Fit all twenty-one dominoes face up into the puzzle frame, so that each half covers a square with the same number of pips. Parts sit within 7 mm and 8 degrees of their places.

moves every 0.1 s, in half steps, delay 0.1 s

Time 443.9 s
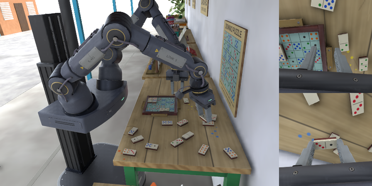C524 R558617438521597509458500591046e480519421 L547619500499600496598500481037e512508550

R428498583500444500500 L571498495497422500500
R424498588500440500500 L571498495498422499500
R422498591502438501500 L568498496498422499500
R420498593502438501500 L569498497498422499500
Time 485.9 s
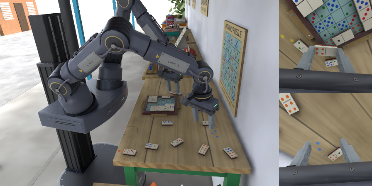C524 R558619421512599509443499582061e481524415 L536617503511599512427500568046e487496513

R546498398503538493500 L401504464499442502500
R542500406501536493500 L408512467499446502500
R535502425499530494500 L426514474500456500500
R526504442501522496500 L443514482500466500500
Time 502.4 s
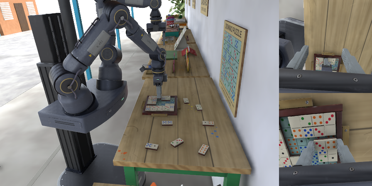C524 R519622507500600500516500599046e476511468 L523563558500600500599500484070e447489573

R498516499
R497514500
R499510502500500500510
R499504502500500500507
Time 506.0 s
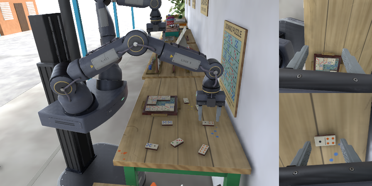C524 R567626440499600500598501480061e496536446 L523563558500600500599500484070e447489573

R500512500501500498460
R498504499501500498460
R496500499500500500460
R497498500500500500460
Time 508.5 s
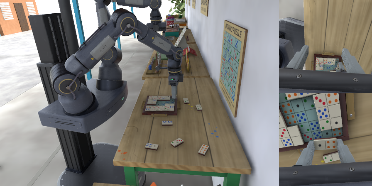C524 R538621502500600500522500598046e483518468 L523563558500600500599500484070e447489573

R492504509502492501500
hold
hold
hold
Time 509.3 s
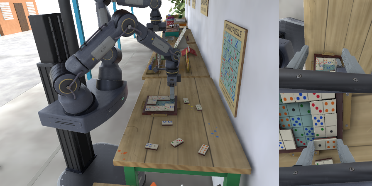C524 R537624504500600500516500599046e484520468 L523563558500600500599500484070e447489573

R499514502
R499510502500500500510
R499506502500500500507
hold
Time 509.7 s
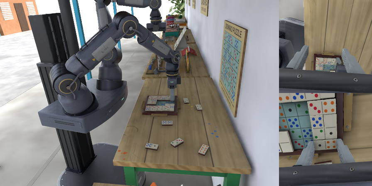C524 R537626504500600500516500599046e484521469 L523563558500600500599500484070e447489573

hold
hold
hold
R498496499
R498488499
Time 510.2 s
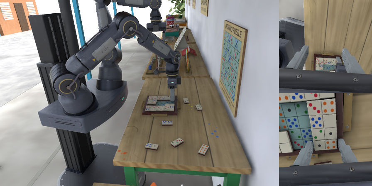C524 R537626504500600500516500599053e484521469 L523563558500600500599500484070e447489573

R500478497e499492489
R506468492
R517464483500498500508
R534474468500494500500
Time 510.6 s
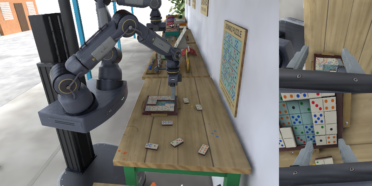C524 R538621503500600500516500599053e484520467 L523563558500600500599500484070e447489573

R550486450500494500500
R564496436500492500500
R572496432501490498500
R571498434501492498500
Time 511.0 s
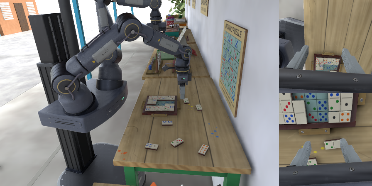C524 R552619490500600500509500600061e489525460 L523563558500600500599500484070e447489573

R565500439500494500500
R550506450500494500500
R540508460498494499500
R526508474
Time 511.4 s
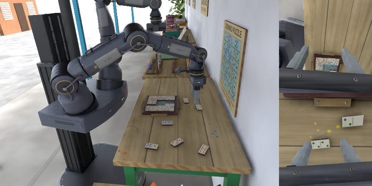C524 R564620479499600500505500600061e495535455 L523563558500600500599500484070e447489573

R515506484
R505504491501498498500
hold
R498498499500500500500
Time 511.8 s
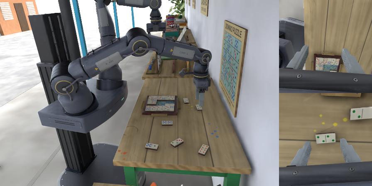C524 R566621477500600500504500600061e496537455 L523563558500600500599500484070e447489573

hold
hold
R497510500
R497522500
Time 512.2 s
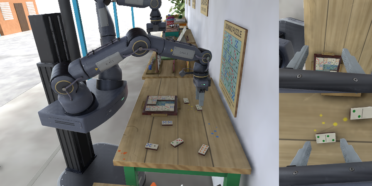C524 R567621477500600500504500600061e496537455 L523563558500600500599500484070e447489573

R497528500
R497526500
R497520500
R498512499500500500460
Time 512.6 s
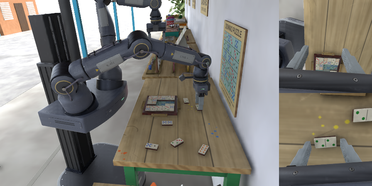C524 R566628477500600500504500600061e497540455 L523563558500600500599500484070e447489573

R498504499501500498460
R498500499501500498460
R498496499500500500460
R498498499500500500490
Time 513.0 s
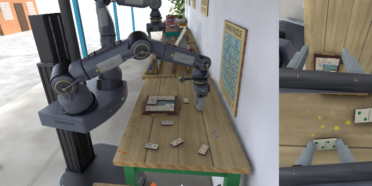C524 R566628477500600500504500600047e497541455 L523563558500600500599500484070e447489573

R497498500500500500490
R497496500500500500490
R498484499
R497472500
R489464501500492500500
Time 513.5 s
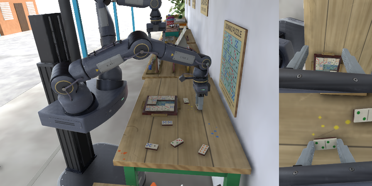C524 R566626477500600500504500600046e497540455 L523563558500600500599500484070e447489573

R475462503500484500500
R451462507500468500500
R432470512500454500500
R415482514500442500500
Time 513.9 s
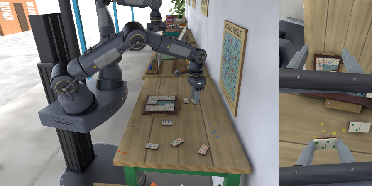C524 R559619479500600500486500599046e493531453 L523563558500600500599500484070e447489573

R403494515500434500500
R399498517500432500500
R399498517502432501500
R397498517502430501500
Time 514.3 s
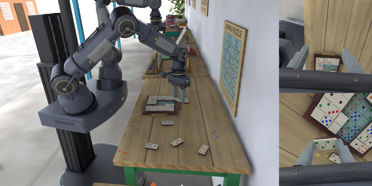C524 R539618482501600500441501581046e484517448 L523563558500600500599500484070e447489573

R398500515499430502500
R403504515499434502500
R412510514500440500500
R430514510502452501500
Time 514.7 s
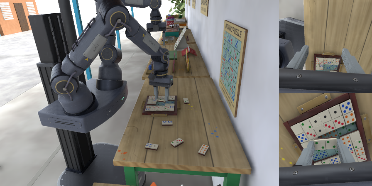C524 R518619486500600500409500542046e477509444 L523563559500600500599500484070e447489573

R444514509502464501500
R462512506500476500500
R476508504500486500500
R489504501500494500500
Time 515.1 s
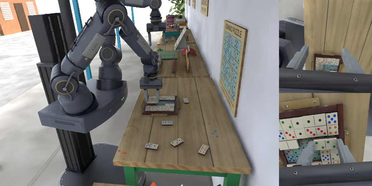C524 R508622488500600500402500518046e475507444 L523563558500600500599500484070e447489573

R496500499500498500500
hold
hold
R498502499
R497506500
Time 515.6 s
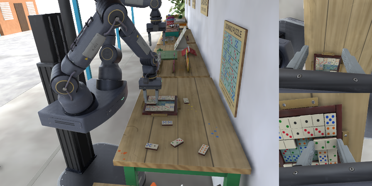C524 R507622488500600500401500516046e475507444 L523563558500600500599500484070e447489573

R497512500
R498516499
R496514499
R496510499500500500510
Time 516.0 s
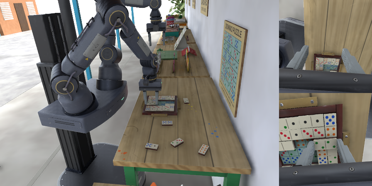C524 R507625488500600500401500516046e477508445 L523563558500600500599500484070e447489573

R496504499500500500507
hold
hold
hold
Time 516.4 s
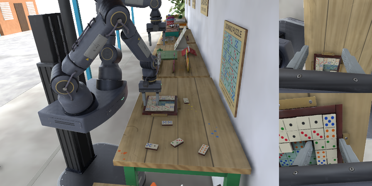C524 R506626488500600500401500516056e477508445 L523563558500600500599500484070e447489573

R498490499
R500478497
R502468488500496500500
R506466474500492500508
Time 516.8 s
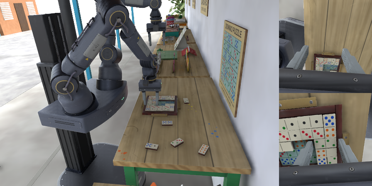C524 R507623487500600500401500516053e475507443 L523563558500600500599500484070e447489573

R512474450500486500500
R518488427500480500500
R524496406501474498500
R527498393501470498500
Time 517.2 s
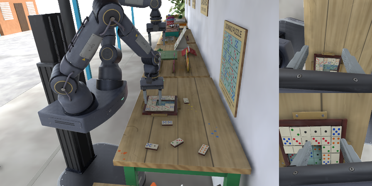C524 R509619478500600500400500506061e473506435 L523563558500600500599500484070e447489573

R527498390500468500500
R529498390498468499500
R529500390498468499500 L497498500
R529500390500468500500
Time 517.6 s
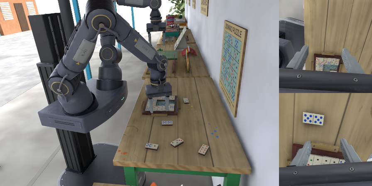C524 R516619454500600500401500483061e469508419 L523563558500600500599500484070e447489573

R529498390500468500500
R529498390500468500500
R526500400500470500500
R524502406498474499500
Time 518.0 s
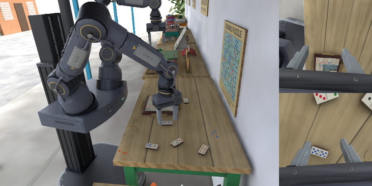C524 R522619431500600500408500460061e465513406 L522563558500600500599500484070e447489573

R520504424498478499500
R515508440500482500500
R509508461500488500500
R506508477498492499500
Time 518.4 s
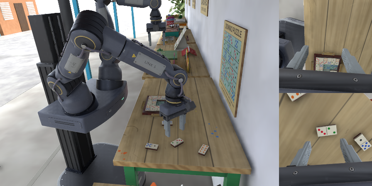C524 R527620412499600500417500445061e464519398 L522563558500600500599500484070e447489573

R502504491
hold
R498498499
hold
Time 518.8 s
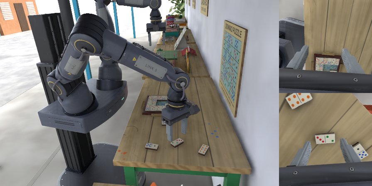C524 R528621410500600500418500442061e464519398 L522563558500600500599500484070e447489573

R500500500
R499510502
R499522502
R499528502
R499526502
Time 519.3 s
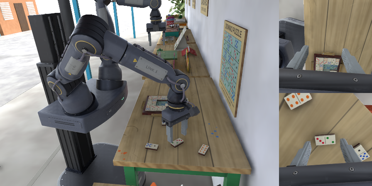C524 R528623410500600500418500443061e465520397 L522563558500600500599500484070e447489573

R500520500501500498500
R498512499
hold
hold
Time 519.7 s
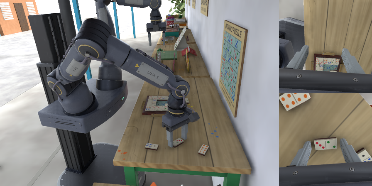C524 R528628410500600500418500443061e466523397 L522563558500600500599500484070e447489573

R499498502500500500460
R499498502500500500460
R500500500500500500460
R498500499
R497498500500500500460
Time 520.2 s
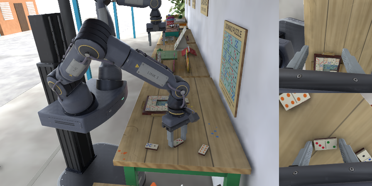C524 R528628410500600500418500443047e467523397 L522563558500600500599500484070e447489573

R497498500500500500490
R500496500500500500490
R500486500500500500490
R499474502
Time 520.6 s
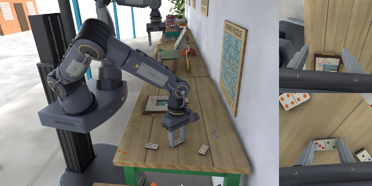C524 R528627410500600500418500443046e466522397 L522563558500600500599500484070e447489573

R498466512500504500500
R499460527500508500500e492482509
R500464554500514500500
R501470575500520500500
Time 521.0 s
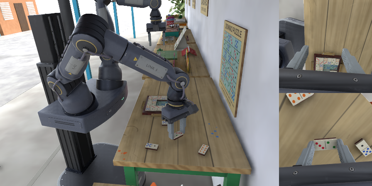C524 R528621414500600500416500446046e465519398 L522563558500600500599500484070e447489573

R502482597500526500500
R503494608500530500500
R502498612500532500500
R502498615500532500500
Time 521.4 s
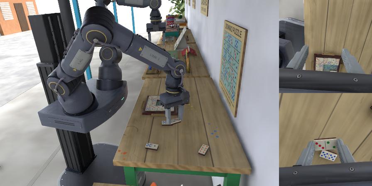C524 R529618436500600500407500464046e469515407 L522563558500600500599500484070e447489573

R502498612500532500500
R504500613500532500500
R502498612500532500500
R502500609501532498500
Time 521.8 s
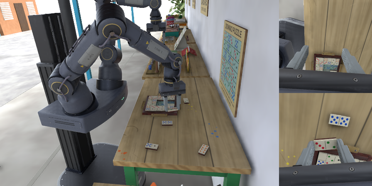C524 R530618460500600500401500487046e477514422 L523563558500600500599500484070e447489573

R503504602501528498500
R502510594500526500500
R501514578500522500500
R502514558501518498500
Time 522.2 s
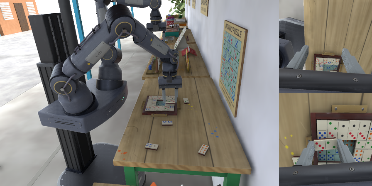C524 R531620484500600499401500510046e484516441 L523563559500600500599500484070e447489573

R500510538503512500500
R498508524
R497504510500502500500
hold
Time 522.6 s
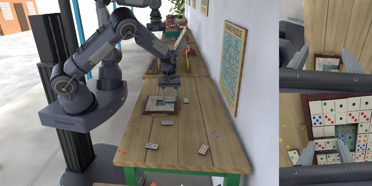C524 R531622490500600500401500516046e485518446 L523563559500600500599500484070e447489573

R498498499
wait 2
R498502499
R498506499
R498512499
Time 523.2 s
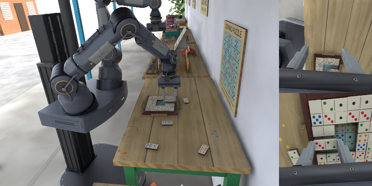C524 R531623490500600500401500516046e486518446 L523563559500600500599500484070e447489573

R498514499
R498514496
R501510493500500500510
R501504496500500500507
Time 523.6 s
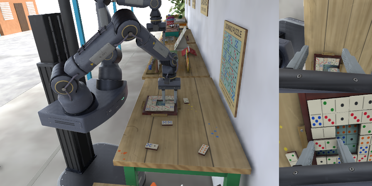C524 R531625490500600500401500516046e486519446 L523563559500600500599500484070e447489573

hold
hold
hold
R498490499
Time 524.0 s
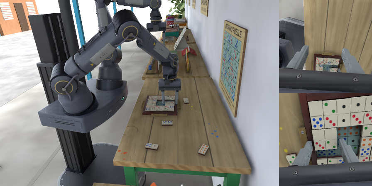C524 R531626489500600500401500516053e487520446 L523563559500600500599500484070e447489573

R497478497
R493468487501494498500
R489464473500486500484
R480474445500474500500
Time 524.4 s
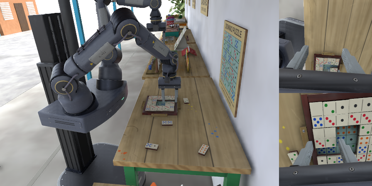C524 R531622488500600500401500514053e485517444 L523563559500600500599500484070e447489573

R471486421500462500500
R463494399500452500500
R461498389500446500500
R459498382500444500500
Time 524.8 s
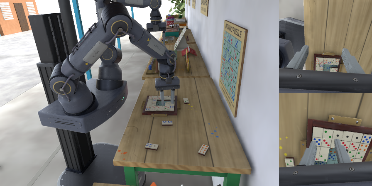C524 R526619473500600500401500488037e479513431 L523563558500600500599500484070e447489573

R457498381500442500500
R458498384500442500500
R457500381500442500500
R458500384500444500500
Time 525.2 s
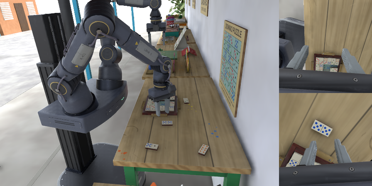C524 R516619444500600500418500443037e464510408 L522563558500600500599500484070e447489573

R461500386500444500500
R461498392500446500500
R464500402500450500500
R470504417500458500500
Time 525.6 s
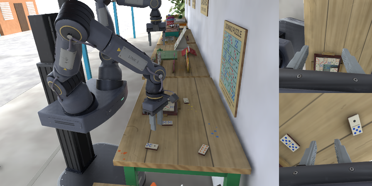C524 R508619420500600501446501416037e450510396 L522563558500600500599500484070e447489573

R477508436500468500500
R485510457497478500500
R490508477497488500500
R495504491500494500500
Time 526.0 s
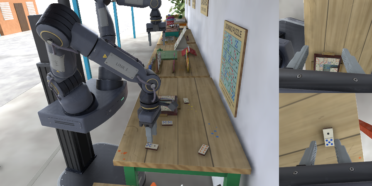C524 R503621408500600500466500406037e445512392 L522563558500600500599500484070e447489573

hold
hold
hold
hold
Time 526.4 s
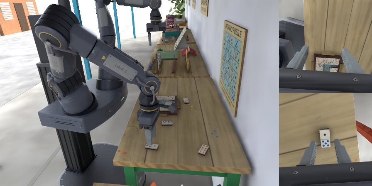C524 R503621407500600500467500406037e445512392 L522563558500600500599500484070e447489573

R499510502
R499522502
R499528502
R497526500
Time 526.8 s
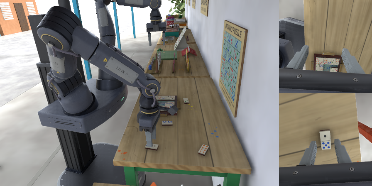C524 R503624407500600500467500406037e446513391 L522563558500600500599500484070e447489573

R497520500e508516491
R500512500500500500463
R500506500
hold
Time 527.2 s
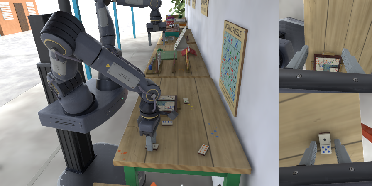C524 R503628407500600500467500406037e448516389 L522563558500600500599500484070e447489573

hold
hold
hold
R499496502
R499486502
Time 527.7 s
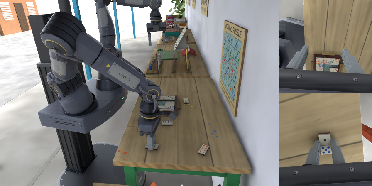C524 R503628407500600500467500406022e449516389 L522563558500600500599500484070e447489573

R499474502
R499464507500508500500
R501462518500520500500
R507464539500538500500
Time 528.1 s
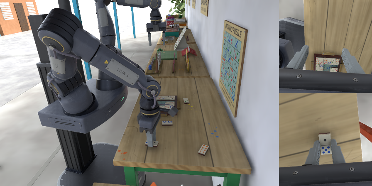C524 R503624408500600500465500406022e447514391 L522563558500600500599500484070e447489573

R509470556500556500500
R512482568499570502500
R514494578500578500500
R514498581500582500500
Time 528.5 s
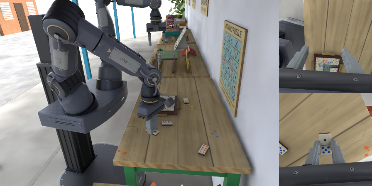C524 R506618421500600500427500432022e452508400 L522563558500600500599500484070e447489573

R514498581500584500500
R514498581500584500500
R515500584500584500500
R513500582500584500500
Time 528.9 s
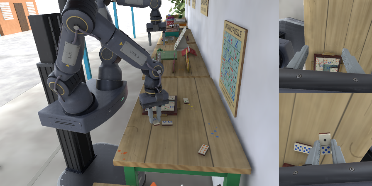C524 R509618436500600500402500479022e458506409 L522563558500600500599500484070e447489573

R514498581500584500500
R514498581500584500500
R514498581500584500500
R514498581500584500500
